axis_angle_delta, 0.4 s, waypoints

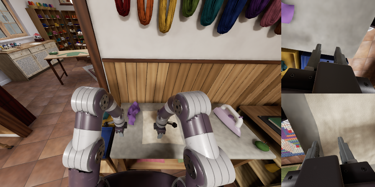R 401 -122 946, -1 -1 -100, 100 2 -1, 50. L 405 153 948, 0 -1 -100, -100 -1 0, 36. Base. Camera 46 21 1618, 78 -1 -63, 0 -100 1

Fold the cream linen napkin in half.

right position: -0.5 -0.6 0.1; rotation: 0.85 -0.52 -0.03 0.6
left position: -0.5 -0.6 0.3; rotation: 0.85 -0.51 -0.12 0.6
base: -0.6 -11.0 0.2
